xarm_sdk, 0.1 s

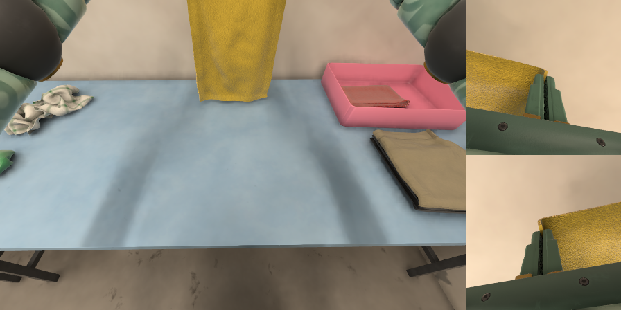R 845 -140 492, 100 -2 -8, -8 -2 -100, 3. L 844 117 504, 100 2 -9, 9 1 100, 2. Base. Head 0 50. Camera 178 0 486, 64 0 -77, 0 -100 0
right.set_servo_cartesian([845.5, -139.6, 492.1, -94.8, -1.1, -90.8])
right.set_gripper_position(20)
left.set_servo_cartesian([844.0, 117.0, 503.6, 95.0, 0.3, 90.9])
left.set_gripper_position(18)
base.move(0.0, 0.0, 0.0)
head.move(-0.1, 50.0)

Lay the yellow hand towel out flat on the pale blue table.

right.set_servo_cartesian([826.6, -140.5, 479.6, -96.9, -1.1, -90.8])
right.set_gripper_position(6)
left.set_servo_cartesian([824.1, 117.0, 490.0, 97.0, 0.3, 90.9])
left.set_gripper_position(0)
